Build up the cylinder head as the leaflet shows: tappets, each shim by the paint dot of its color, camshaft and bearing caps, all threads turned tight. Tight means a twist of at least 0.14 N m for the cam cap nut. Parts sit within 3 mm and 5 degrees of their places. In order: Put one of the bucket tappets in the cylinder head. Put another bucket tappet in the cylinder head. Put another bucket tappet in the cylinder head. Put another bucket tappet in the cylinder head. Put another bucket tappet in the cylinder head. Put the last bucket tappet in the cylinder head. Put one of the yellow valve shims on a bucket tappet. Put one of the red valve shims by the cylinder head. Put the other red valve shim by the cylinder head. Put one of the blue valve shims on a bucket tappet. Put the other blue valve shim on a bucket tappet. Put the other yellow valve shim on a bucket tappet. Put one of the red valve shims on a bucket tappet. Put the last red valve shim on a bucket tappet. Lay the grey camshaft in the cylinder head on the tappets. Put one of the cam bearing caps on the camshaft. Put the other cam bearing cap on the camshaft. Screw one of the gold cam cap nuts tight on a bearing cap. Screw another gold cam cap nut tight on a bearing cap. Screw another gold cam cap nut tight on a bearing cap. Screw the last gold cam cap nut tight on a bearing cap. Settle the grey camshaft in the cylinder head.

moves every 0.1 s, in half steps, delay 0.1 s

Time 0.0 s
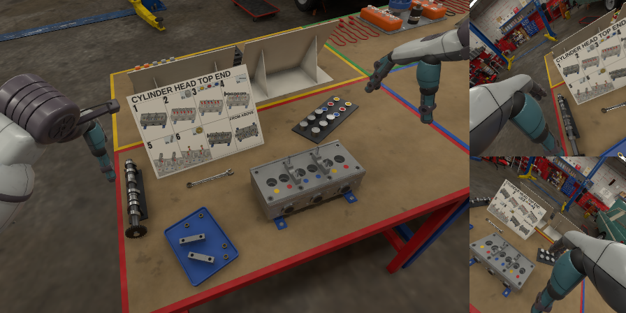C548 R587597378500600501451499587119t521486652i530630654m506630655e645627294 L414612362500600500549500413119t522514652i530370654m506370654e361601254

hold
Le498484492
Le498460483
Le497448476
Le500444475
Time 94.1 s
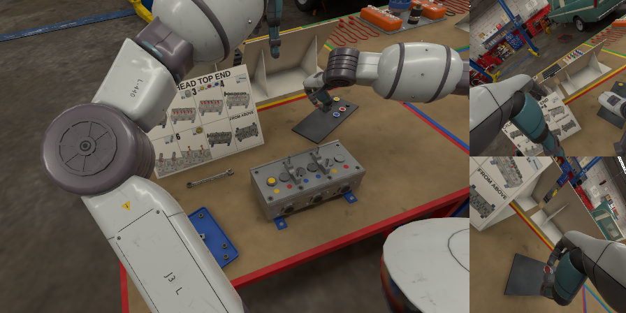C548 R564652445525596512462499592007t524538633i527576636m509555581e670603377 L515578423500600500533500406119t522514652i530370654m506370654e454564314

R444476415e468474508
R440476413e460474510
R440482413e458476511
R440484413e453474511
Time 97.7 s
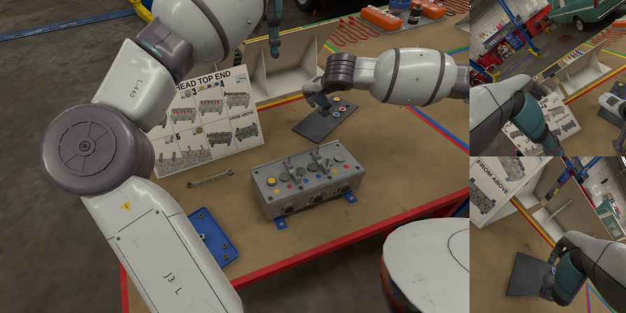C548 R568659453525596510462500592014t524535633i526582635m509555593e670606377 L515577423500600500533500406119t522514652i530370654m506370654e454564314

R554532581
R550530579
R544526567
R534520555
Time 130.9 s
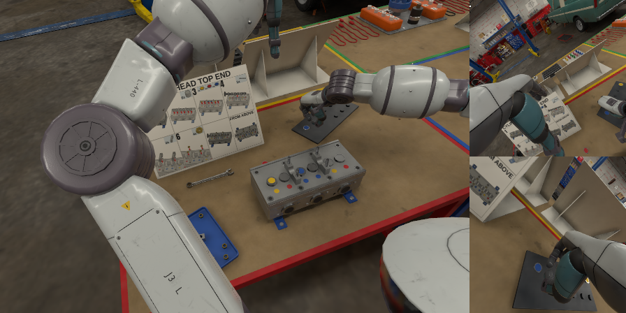C548 R563675455512599506455500589001t524543633i527574635m509554593e672615378 L515578423500600500533500406119t522514652i530370654m506370654e454564314

R477514508493504517500t500494500i499506500
R486536506495502513500t500497500 L499502502
R496540503495500509500
R502522501e503506499
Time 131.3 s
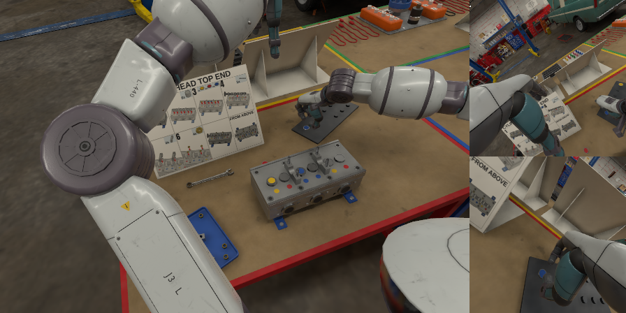C548 R559679456502600501457500590013t524535633i526581635m509554593e672619378 L515578423500600500533500406119t522514652i530370654m506370654e454564314

R500506500
R498498499
hold
R500502500
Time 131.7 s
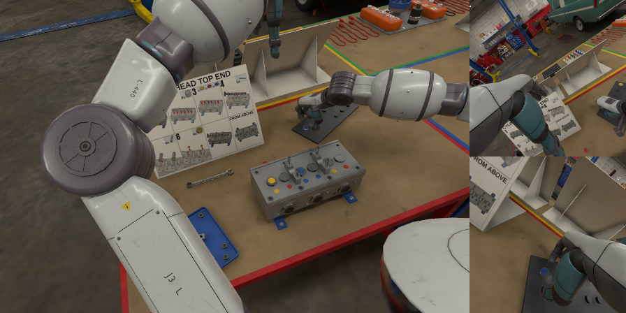C548 R559681456500600500457500590013t524535633i526581635m509554593e672619378 L515577422500600500533500406119t522514652i530370654m506370654e454564314

R500506500
R500510500
R500512500
R500510500
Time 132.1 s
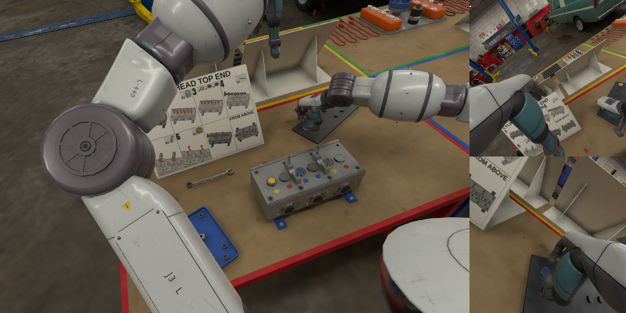C548 R559682456500600500457500590013t524535633i526581635m509554593e672620378 L515578423500600500533500406119t522514652i530370654m506370654e454564314

R500508500
R500508500
R500508500
R500506500
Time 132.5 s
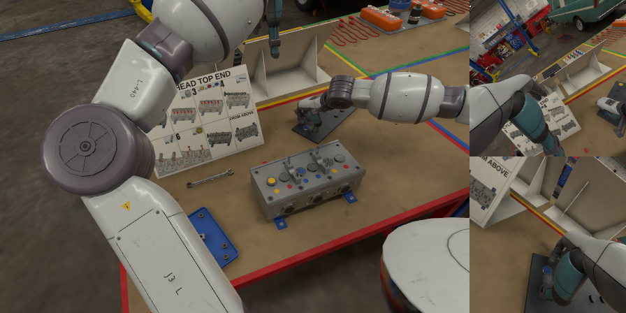C548 R559684456500600500457500590013t524535633i526581635m509554593e672621378 L515578423500600500533500406119t522514652i530370654m506370654e454564314

R500506500
R500506500
R500500500
hold
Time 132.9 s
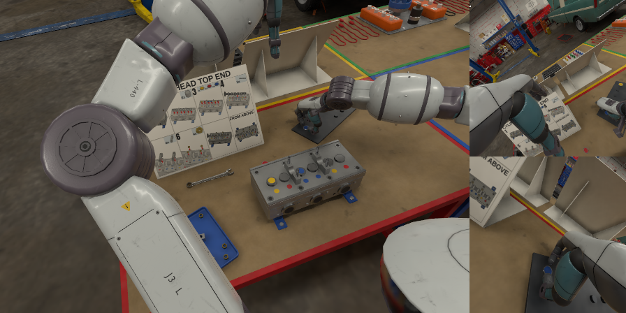C548 R559685456500600501457500590013t524535633i526581635m509554593e672621378 L515578423500600500533500406119t522514652i530370654m506370654e454564314

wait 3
Ri500501500
hold
hold
R500502500
Ri499500501
hold
hold
Rt500503500i500498500
Rt500505500i501495500
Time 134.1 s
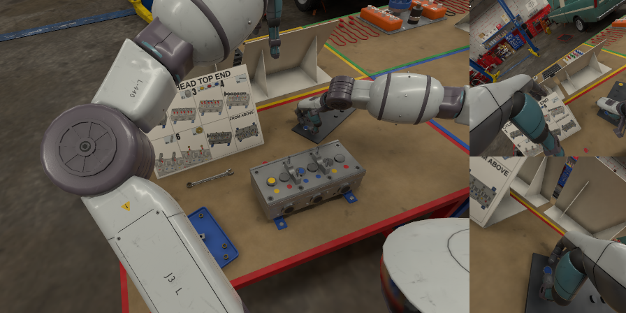C548 R559684456500600500457500590013t524535633i526581635m509554593e672621378 L515578423500600500533500406119t522514652i530370654m506370654e454564314

hold
Ri501495500
Rt500498500i500498500
Rt500499499m500500499
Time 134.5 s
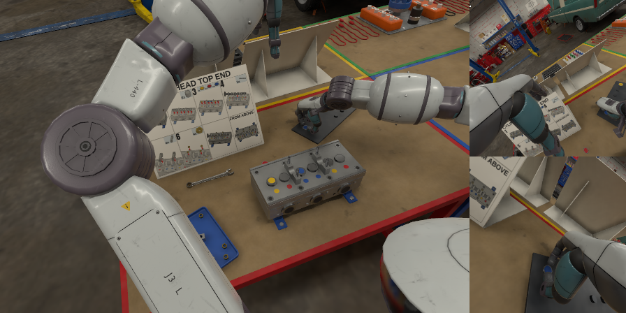C548 R559684456500600500457500590007t524538634i527577635m509554593e672621378 L515578423500600500533500406119t522514652i530370654m506370654e454564314

Rt500501498i500498498m500500496
Rt500503499i500496499
R500498500m500500496
R500490500m500500496
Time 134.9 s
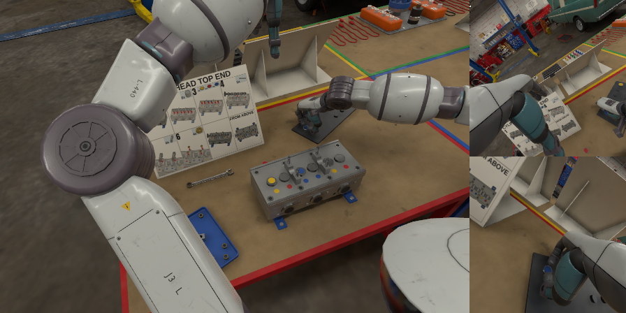C548 R559685456500600500457500590008t524537633i526576635m509554589e672621378 L515578423500600500533500406119t522514652i530370654m506370654e454564314

R500488500t501504499m500500496
R500490500m500500496
Rt500503499i500498499m500500497
Rm500500499
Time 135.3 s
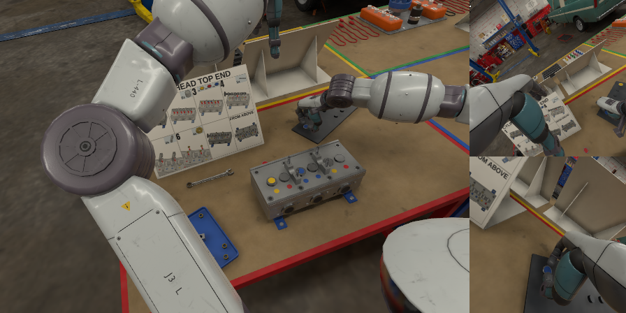C548 R559683456500600500457500590008t524537634i526576636m509555584e672621378 L515578423500600500533500406119t522514652i530370654m506370654e454564314

Rm500500501
R501498498
R499492490
R498490483
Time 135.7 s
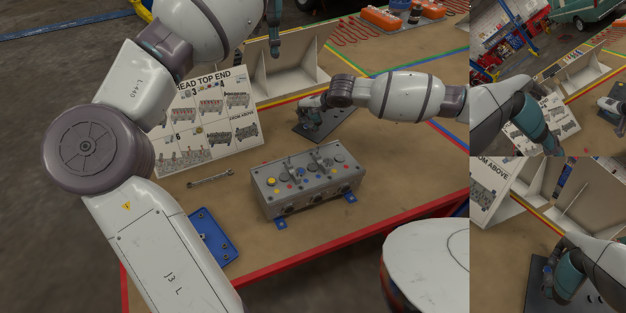C548 R559682455500600500457500590008t524537634i526576636m509555584e673621378 L515578423500600500533500406119t522514652i530370654m506370654e454564314

R497492476
R496496473
R495498475
R494500474
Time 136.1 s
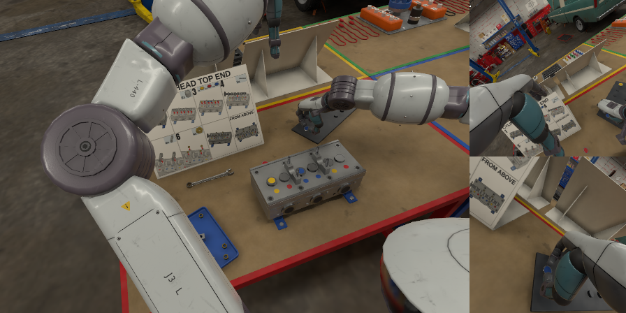C548 R558681450500600501457500590008t524537634i526576636m509555584e674620377 L515578423500600500533500406119t522514652i530370654m506370654e454564314

R495500472
R496498473e506494497
R496498473e504492497
R496498478
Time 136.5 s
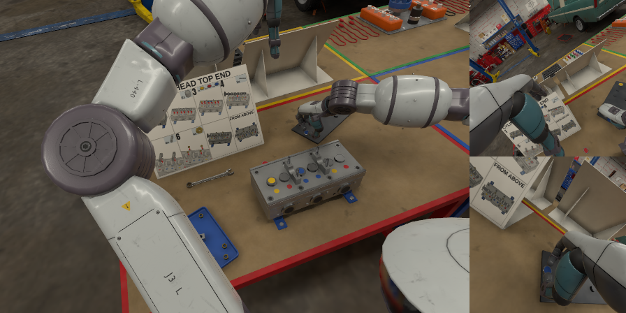C548 R557681444500600501457500590008t524537634i526576636m509555584e675620376 L515578423500600500533500406119t522514652i530370654m506370654e454564314

hold
hold
hold
hold
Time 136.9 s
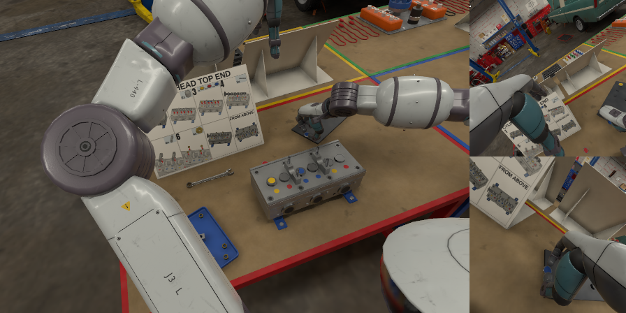C548 R557681442500600500457500590008t524537634i526576636m509555584e676620376 L515578423500600500533500406119t522514652i530370654m506370654e454564314

R495482493
R489464483
R480452469
R474450459e489474503
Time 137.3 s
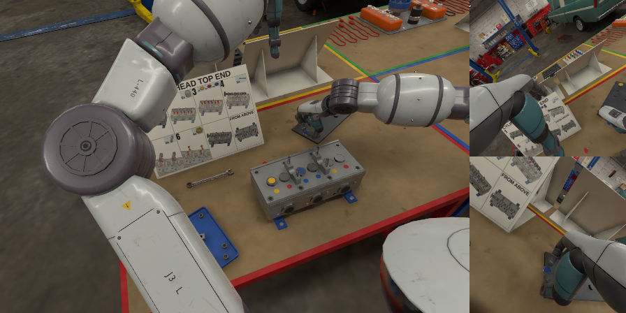C548 R555674438500600500457500590008t524537634i526576636m509555585e675617376 L515578423500600500533500406119t522514652i530370654m506370654e454564314

R469452456502500496500e483470507
R471458457504500493500e475470509
R472462460502500492500e472472510
R473462462502500492500e472472510
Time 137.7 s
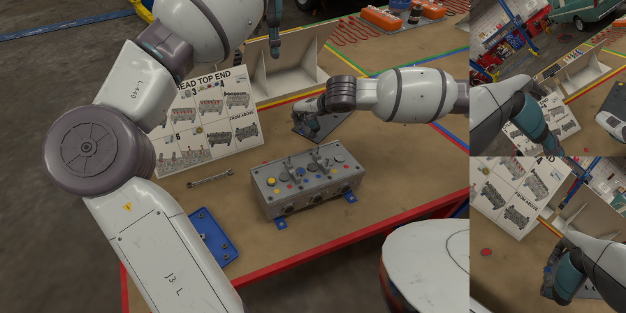C548 R548665429504600503457499590008t524537634i526576636m509555585e671611378 L515577423500600500533500406119t522514652i530370654m506370654e454564314

R471464453503500490500e465466511
R468456446504500488500
R467456439505500487500
R470460438504500488500
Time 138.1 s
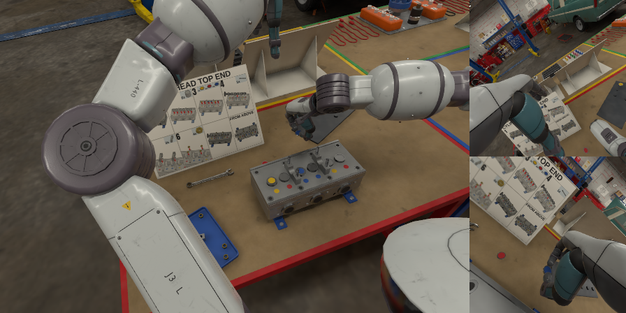C548 R542656418511599506457499590008t524537634i526576636m509555585e663603380 L515578423500600500533500406119t522514652i530370654m506370654e454564314

R477470442503500490500i501497499
R484476446502500492500t501504499i501496499
R492484443501500494500i501496498m500500499e479472500
R501488439m500500498
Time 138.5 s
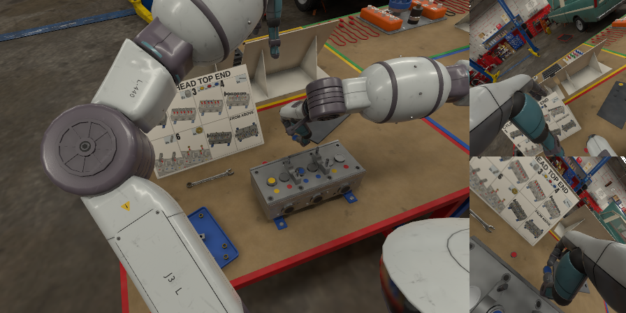C548 R539651405517598508457500590007t524537634i527576636m509555584e657598381 L515578423500600500533500406119t522514652i530370654m506370654e454564314

R511488438m500500499
R522492439t500504498
R527498446e519490490
R529504454t500505498m500500499
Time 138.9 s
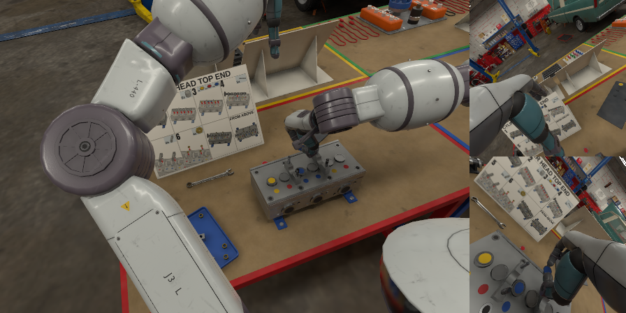C548 R542649393517598509457499590008t524537634i527575635m509555583e659596380 L515578423500600500533500406119t522514652i530370654m506370654e454564314

R527514458
R524524463m500501498
R517532477
R507534490
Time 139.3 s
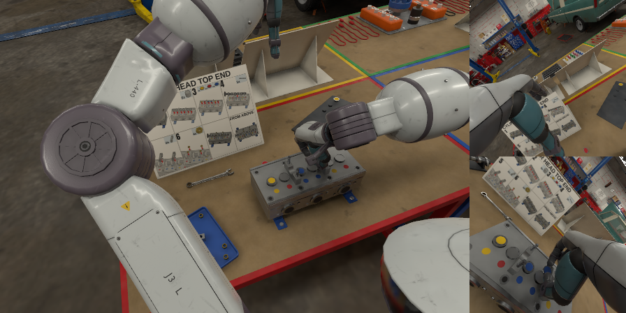C548 R548654384517598509457500590008t524537634i527575635m509555581e664597378 L515578423500600500533500406119t522514652i530370654m506370654e454564314

R502522496
R500508500
hold
hold
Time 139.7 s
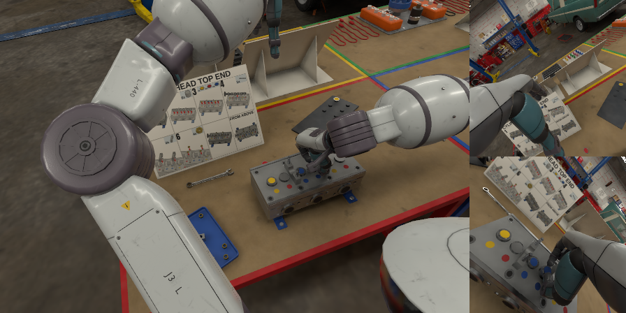C548 R548657384518598508457500590008t524537634i527575635m509556581e664599379 L515578423500600500533500406119t522514652i530370654m506370654e454564314

R501502498
R503504499
R502504501
R502504501
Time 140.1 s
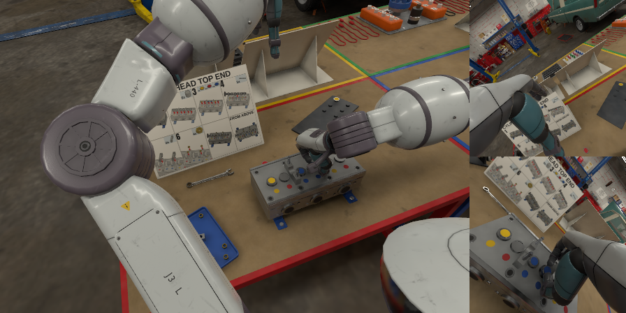C548 R549657384518598508457500590008t524537634i527575635m509556581e664599379 L515578423500600500533500406119t522514652i530370654m506370654e454564314

Re499492497
hold
R498498499502500501500
hold
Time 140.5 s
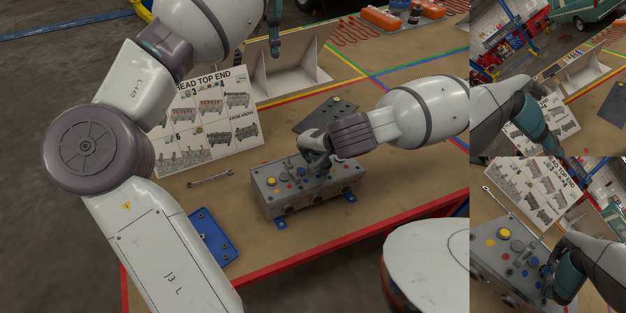C548 R549657384518598508457500590008t524537634i527575635m509556581e664598378 L515578423500600500533500406119t522514652i530370654m506370654e454564314

hold
R500502500
R502504501
R502504501
R500504500
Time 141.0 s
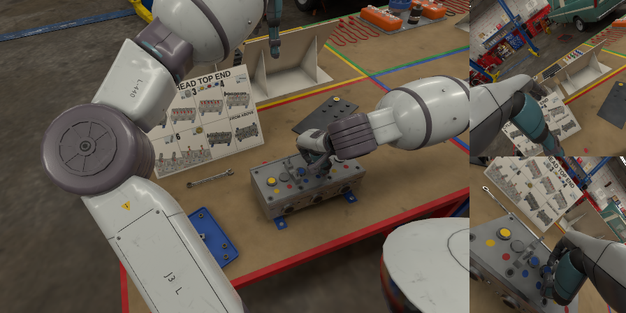C548 R549658384517598509457500590008t524537634i527575635m509556581e664599378 L515578423500600500533500406119t522514652i530370654m506370654e454564314

R500504500
hold
R500504500
R500500500
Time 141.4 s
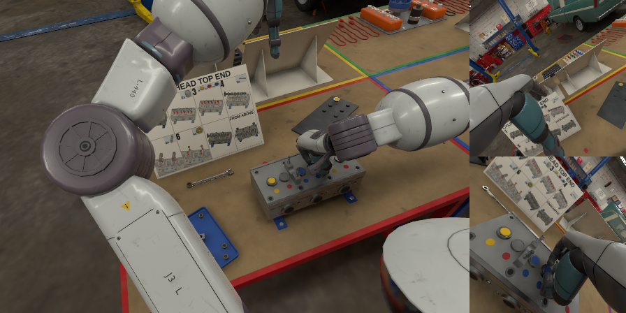C548 R549659384517598509457499590008t524537634i527575635m509556581e664599378 L515578423500600500533500406119t522514652i530370654m506370654e454564314

hold
hold
hold
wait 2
Rt501504498i500497499
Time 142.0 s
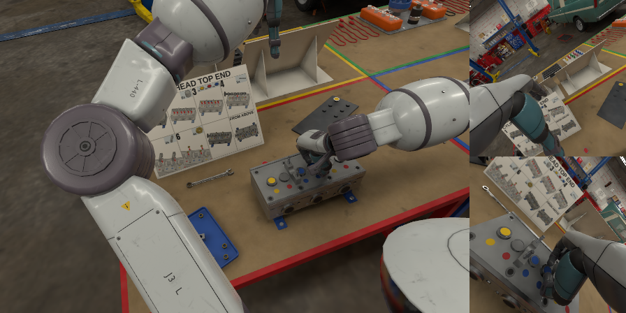C548 R549658384517598509457499590008t524537634i527575635m509556581e664599378 L515578423500600500533500406119t522514652i530370654m506370654e454564314

Rt500501500i500499500
Rt500499500i500501500
hold
Rt500498500i500502500
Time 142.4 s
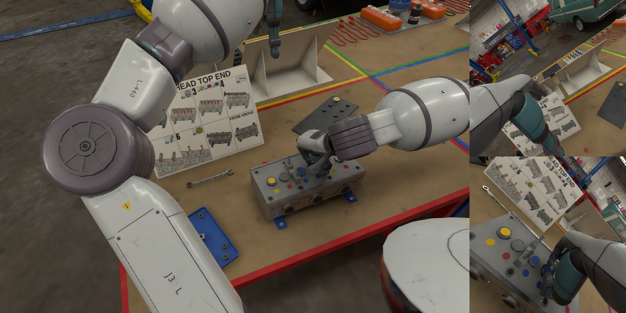C548 R549658384517598509457499590008t524537634i527576635m509556581e664599378 L515578423500600500533500406119t522514652i530370654m506370654e454564314

Rt500497500i500504500m500499503
Rt500496500i499505500
Rt500498500i499505500
R499496502i499502500m500500505
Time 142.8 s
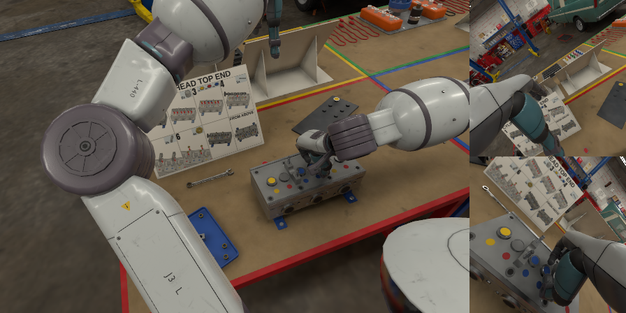C548 R549659384517598509457499590014t524533634i526581635m509555584e664599378 L515578423500600500533500406119t522514652i530370654m506370654e454564314

R495472504t500501500m500500506
R490446510m500500507
R479442523t500501499
R470454534m500500503e471476503
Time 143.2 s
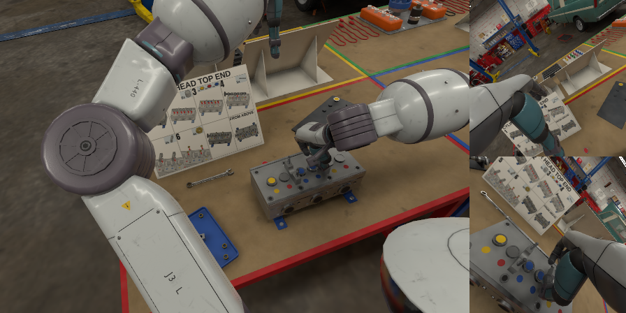C548 R547651386517598509457499590014t524534634i526582635m509554591e664597378 L515578423500600500533500406119t522514652i530370654m506370654e454564314

R471468541e473482504
R478478549e486494504
R494484565499500502500e504504500
R514490580498500504500e523512494
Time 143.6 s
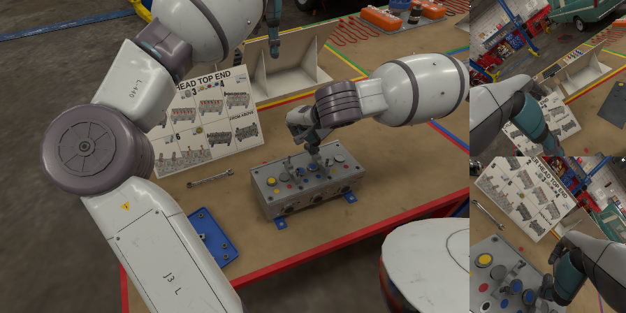C548 R542644398517598508457500590013t524535633i526582635m509554593e659594379 L515578423500600500533500406119t522514652i530370654m506370654e454564314

R531496590499500506500e541524491
R542502595498500508500e551526486
R549506595498500508500
R553508592499500506500
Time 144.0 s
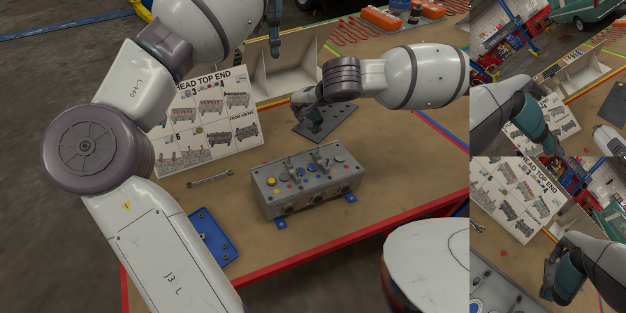C548 R550644418513599505457501590013t524535633i526582635m509554593e668599377 L515578423500600500533500406119t522514652i530370654m506370654e454564314

R554508593499500506500
R554508593499500506500e537522486
R555510591499500506500e532520488
R555512591499500506500e525524491
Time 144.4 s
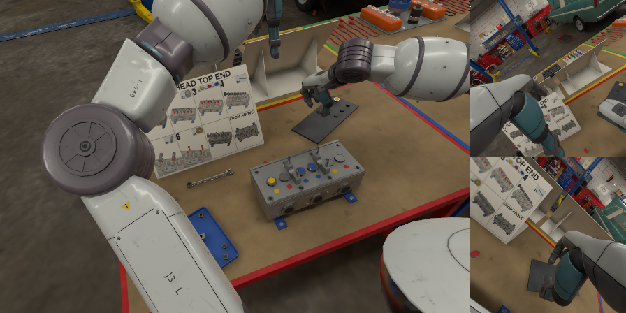C548 R560645435510599504457501590013t524535633i526582635m509554593e674603375 L515578423500600500533500406119t522514652i530370654m506370654e454564314

R554518590499500506500e520520493
R555522588499500506500
R553526588499500506500
R554532586499500506500
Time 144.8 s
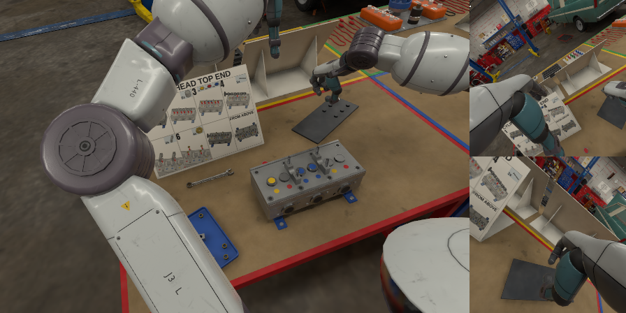C548 R571649455505600501457501590013t524535633i526582635m509554593e678607373 L515578423500600500533500406119t522514652i530370654m506370654e454564314

R556538582499500506500e507526499
R555544580499500506500e504522500
R553548579e498526504
R552552576501500503500e491524509
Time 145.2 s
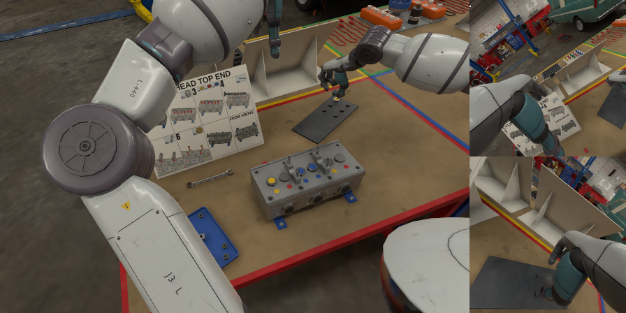C548 R584658475501600499457501590013t524535633i526582635m509554593e679614374 L515578423500600500533500406119t522514652i530370654m506370654e454564314

R551556573
R548554571
R541556563
R535552553
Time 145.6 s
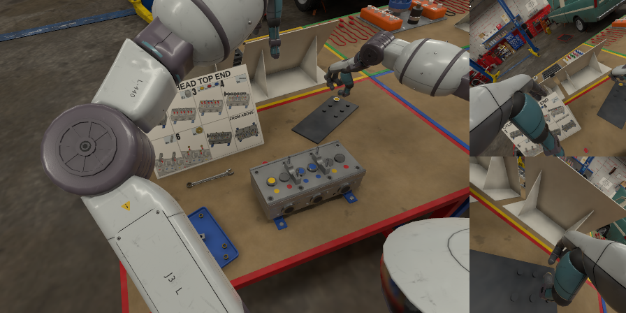C548 R595670491500600499456501590013t524535633i526582635m509554593e675620377 L515578423500600500533500406119t522514652i530370654m506370654e454564314

R525550534
R511544517
R503524506
hold
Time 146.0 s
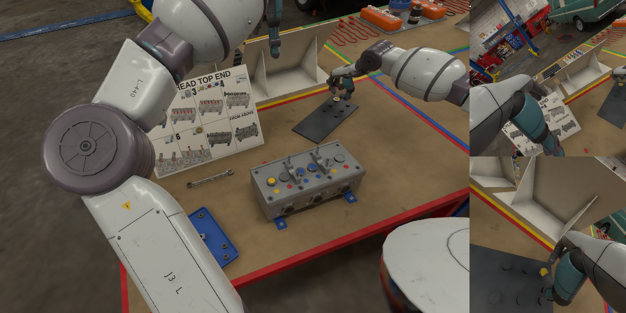C548 R598679496500600499456501590013t524535633i526582635m509554593e673625378 L515578423500600500533500406119t522514652i530370654m506370654e454564314

R500498500
hold
R500502500
R497512501e501498498
R496520500
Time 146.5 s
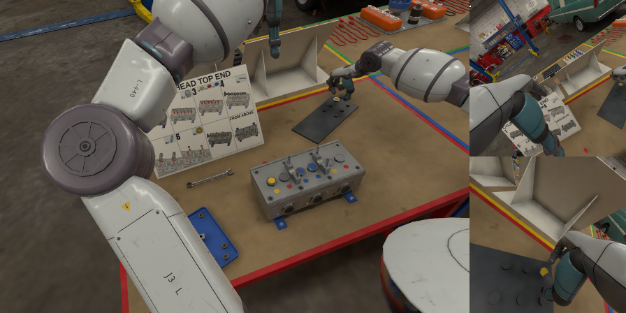C548 R598679496500600500457500590013t524535633i526582635m509554593e673625378 L515578423500600500533500406119t522514652i530370654m506370654e454564314

R498518499
R500514500
hold
hold
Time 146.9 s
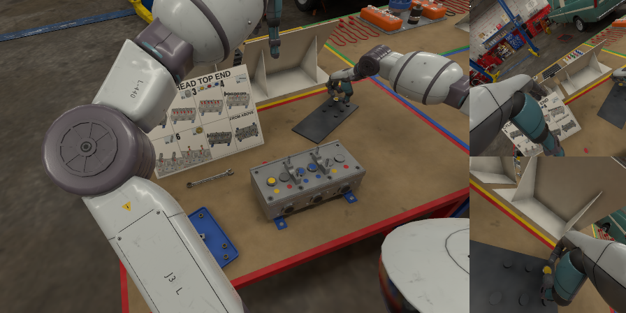C548 R598683496500600500457500590013t524535633i526582635m509554593e672626378 L515578423500600500533500406119t522514652i530370654m506370654e454565314

hold
Rt500503500i500497500
Rt500504500i500495500
Rt500504500i501495500
Rt500503500i501495500
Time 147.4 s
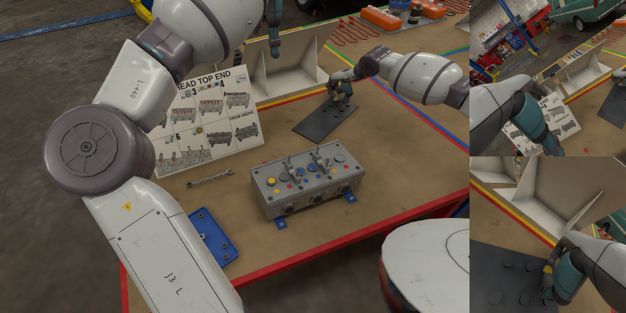C548 R598683496500600500457500590010t524537633i526579635m509554593e673626378 L515578423500600500533500406119t522514652i530370654m506370654e454565314

Rt500498500i500499500
Rt500500499i500498499m500500498
Rt500501499i500498498m500499496
Rt501504499i501496499
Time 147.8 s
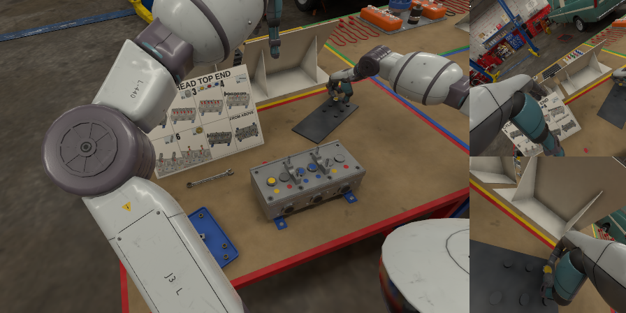C548 R598683496500600500457500590008t524537633i526576635m509554591e673626378 L515578423500600500533500406119t522514652i530370654m506370654e454565314

R500498500m500500496
R500492500m500500496
R500490500m500500496
Rm500500496
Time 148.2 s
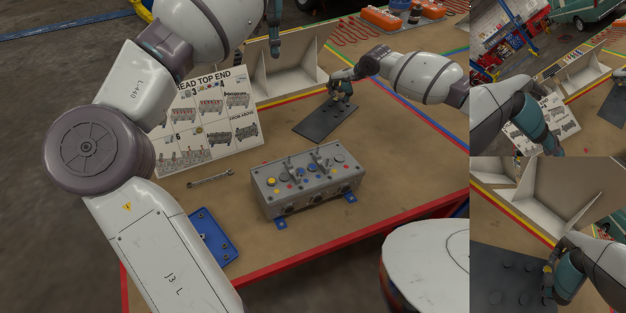C548 R598682496500600500457500590007t524538633i527575636m509554586e673625378 L515578423500600500533500406119t522514652i530370654m506370654e454565314

Rm500500496
hold
Rm500501498
R499490497
